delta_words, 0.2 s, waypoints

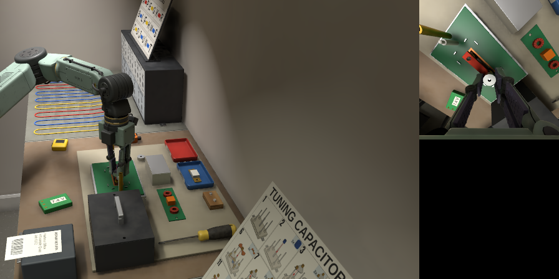R -212 656 1073, 0 100 0, 89 0 -46, 23. Base. Camera 750, 3 45 89, 100 -7 0

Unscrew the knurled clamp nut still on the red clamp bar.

R near 1 ccw 29 close 8 B500500500
